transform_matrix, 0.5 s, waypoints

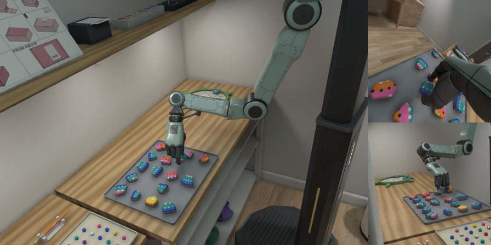R 429 326 59, -1 1 -100, -45 89 2, 25, tips 19 25 148, 20 86 150, 8 52 81, -13 49 73. Base. Camera -294 1056 893, 57 -62 -53, -77 -63 -9
matrix: -0.891 -0.454 -0.011 0.429 -0.455 0.891 0.014 0.326 0.003 0.017 -1.000 0.059; gripper: 0.025; thumb: 0.019 0.025 0.148; index: 0.020 0.086 0.150; middle: 0.008 0.052 0.081; ring: -0.013 0.049 0.073
base: 0.000 0.000 0.000

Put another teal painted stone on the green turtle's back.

matrix: -0.999 -0.043 -0.004 0.458 -0.043 0.999 -0.005 0.254 0.005 -0.005 -1.000 0.078; gripper: 0.011; thumb: 0.020 0.039 0.145; index: 0.022 0.072 0.147; middle: 0.008 0.053 0.076; ring: -0.013 0.050 0.068
